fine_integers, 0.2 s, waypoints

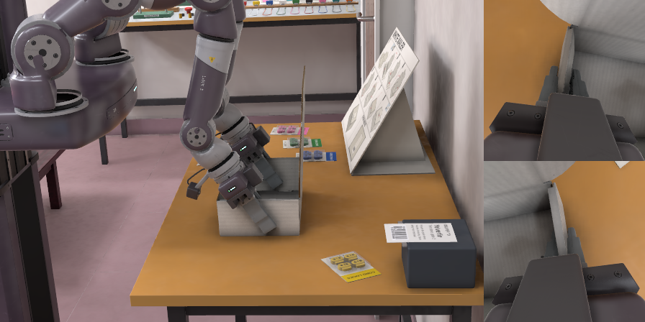R 432 -116 27, 55 0 -83, 0 -100 0, 13. L 435 109 34, 57 0 -82, 0 -100 0, 23. Base. Camera 550 -1542 652, -11 94 -33, 99 9 -5
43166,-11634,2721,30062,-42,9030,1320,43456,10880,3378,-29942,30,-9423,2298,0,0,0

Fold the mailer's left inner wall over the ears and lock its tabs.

43234,-11665,2661,30014,-44,9136,717,43372,11335,2217,-29942,30,-9408,1355,-2,-4,-2
